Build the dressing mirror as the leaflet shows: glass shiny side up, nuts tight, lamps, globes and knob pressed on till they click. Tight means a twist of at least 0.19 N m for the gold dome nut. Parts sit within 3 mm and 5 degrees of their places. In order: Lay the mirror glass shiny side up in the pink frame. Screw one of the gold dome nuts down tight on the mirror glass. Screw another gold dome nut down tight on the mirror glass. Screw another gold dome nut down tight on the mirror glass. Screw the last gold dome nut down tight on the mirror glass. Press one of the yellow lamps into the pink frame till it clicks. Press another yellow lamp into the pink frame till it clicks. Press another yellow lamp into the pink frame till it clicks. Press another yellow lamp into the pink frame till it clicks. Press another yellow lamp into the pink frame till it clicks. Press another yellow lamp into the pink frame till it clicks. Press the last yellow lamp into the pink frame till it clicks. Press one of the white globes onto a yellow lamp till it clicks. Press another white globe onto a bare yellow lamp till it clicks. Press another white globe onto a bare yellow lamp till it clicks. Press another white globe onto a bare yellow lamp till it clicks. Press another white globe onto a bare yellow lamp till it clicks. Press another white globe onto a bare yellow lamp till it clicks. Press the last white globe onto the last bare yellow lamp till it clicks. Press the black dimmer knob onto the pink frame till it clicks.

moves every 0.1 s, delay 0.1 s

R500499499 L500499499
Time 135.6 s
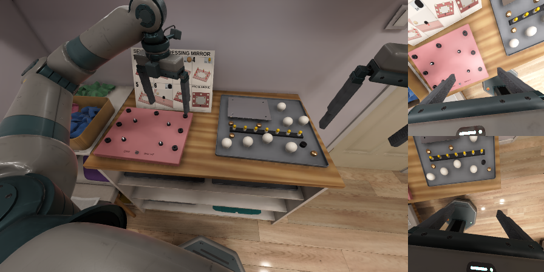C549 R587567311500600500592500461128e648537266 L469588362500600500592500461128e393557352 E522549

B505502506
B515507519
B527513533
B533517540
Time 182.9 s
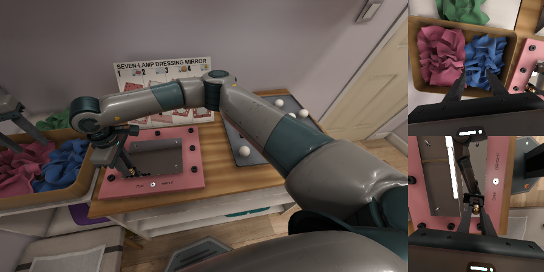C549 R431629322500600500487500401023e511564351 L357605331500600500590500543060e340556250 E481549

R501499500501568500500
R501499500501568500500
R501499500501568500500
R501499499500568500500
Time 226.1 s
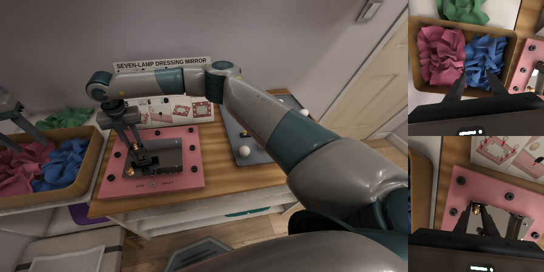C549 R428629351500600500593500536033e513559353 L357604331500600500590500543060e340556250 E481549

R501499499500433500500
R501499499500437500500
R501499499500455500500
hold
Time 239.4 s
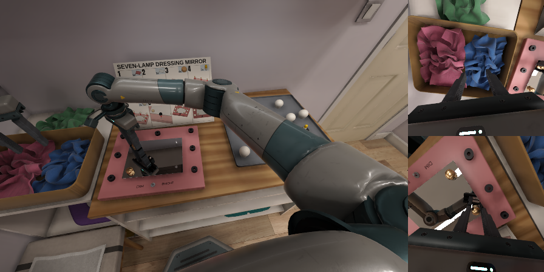C549 R428630351500600500413500549033e513570351 L357605331500600500590500543060e340556249 E481549

R501498499500434500500
R501499499500434500500
R502499499500434500500
R502499499500434500500
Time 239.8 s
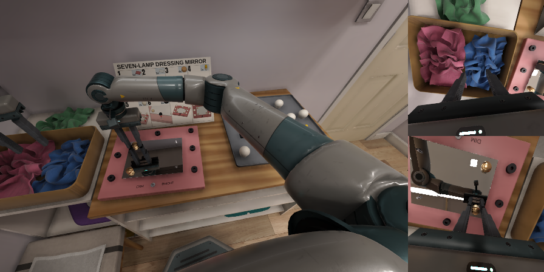C549 R428630352500600500404500471033e513567352 L357605331500600500590500543060e340556249 E481549

R501499499500433500500
R501499500500433500500
R501499500500434500500
R501498499499434500500e499500499
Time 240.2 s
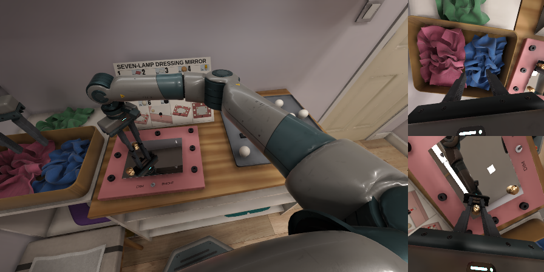C549 R428630351501600501455501411033e513564352 L357605331500600500590500543060e340556249 E481549

R501499499500434500500
R501499499500434500500
R501499499500434500500
R502499500500433500500
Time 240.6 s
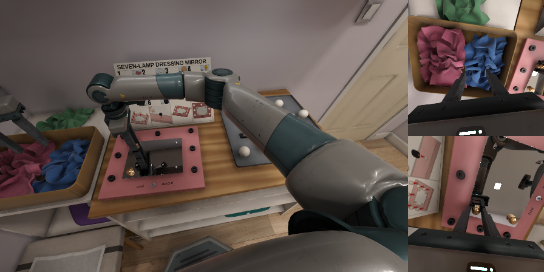C549 R428630351500600501533501406033e513563352 L357605331500600500590500543060e340556249 E481549

R502499499500433500500
R501499499500434500500
R501499499500434500500
R501499500500434500500
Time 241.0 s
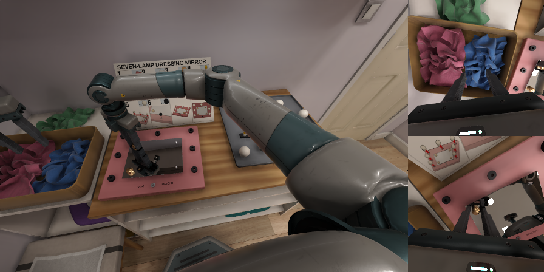C549 R428630351500600501591500459033e513561353 L357605331500600500590500543060e340556249 E481549

R501498500500434500500
R501498499500434500500
R501499499500434500500
R501499499500433499500
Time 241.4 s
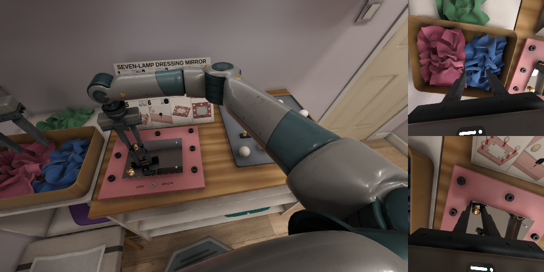C549 R428630352500600500593500538033e514559353 L357605331500600500590500543060e340556249 E481549

R502499500500433499500
R501499499500437500500
R501499499500456500500
hold
